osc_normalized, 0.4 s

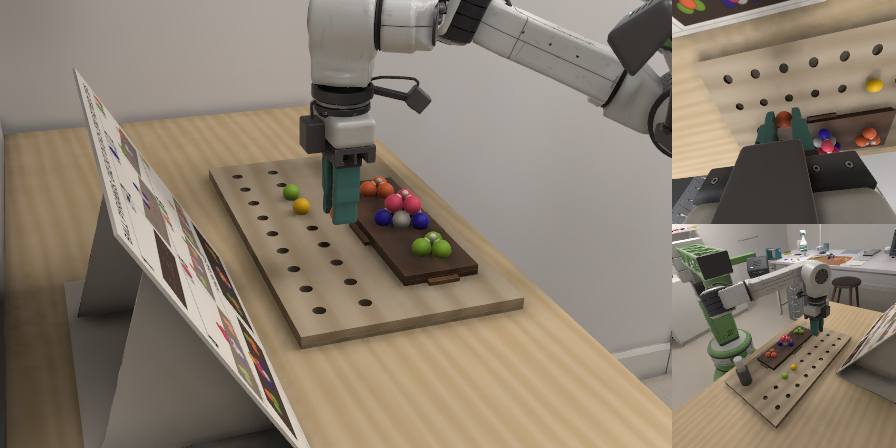R 849 192 95, 0 0 -100, 23 -97 0, 23. Camera 954 1120 532, -10 -89 -44, -99 10 1

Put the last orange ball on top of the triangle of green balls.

[-0.537, -0.021, -0.005, 0.000, 0.000, 0.000, 0.59]
